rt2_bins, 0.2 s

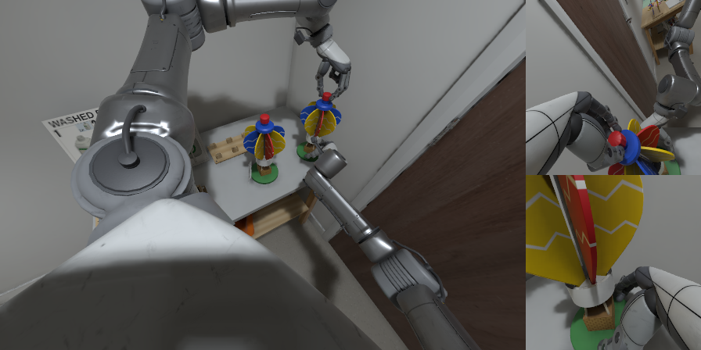R 660 262 792, 17 66 -73, 97 -24 1, 70, tips 12 8 134, 26 95 136, 9 95 134, -11 44 70. L 669 286 1044, 1 1 -100, -29 96 1, 19, tips 16 -33 134, 26 -69 136, 7 -68 135, -11 -47 60. Base. Head 43 54. Camera 105 52 1361, 43 40 -81, 69 -73 0

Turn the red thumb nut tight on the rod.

0 128 128 128 128 128 128 79 128 128 128 128 128 128 128 128 128 128 128 128 129 128 128 128 128 50 245 128 128 128 128 128 128 128 128 128 128 128 128 128 128 128 128 128
